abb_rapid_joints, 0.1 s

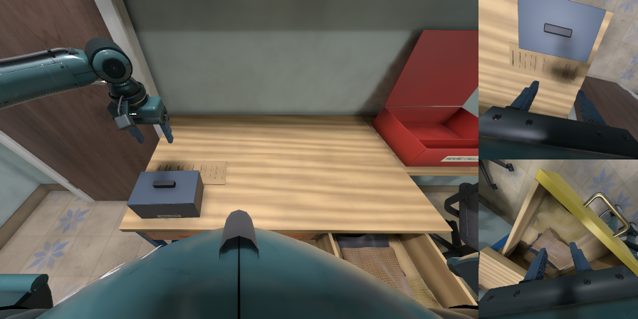R joints 46 134 -126 130 -49 -4 61, 55 -480 799, 34 -3 -94, -75 59 -29, 44. L joints 99 53 -95 106 91 -87 53, 471 238 975, 10 0 -99, 0 100 0, 73. Torso joints 372. Base. Head 0 49. Camera 107 0 1297, 66 0 -75, 0 -100 0
T_ROB_R: MoveAbsJ [45.7,134.2,-126.2,129.7,-49.1,-3.6,61.2], vmax, fine, tool0;
T_ROB_R: g_MoveTo 43.7;
T_ROB_L: MoveAbsJ [99.0,52.9,-95.1,105.6,91.0,-87.0,52.7], vmax, fine, tool0;
T_ROB_L: g_MoveTo 73.2;
Set_torso [371.6];
Set_base [0.0,0.0,0.0];
Set_head [-0.1,48.8];

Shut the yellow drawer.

T_ROB_R: MoveAbsJ [58.9,142.8,-132.8,127.6,-56.7,4.7,54.4], vmax, fine, tool0;
T_ROB_L: MoveAbsJ [99.0,52.8,-95.2,105.5,91.0,-87.0,52.7], vmax, fine, tool0;
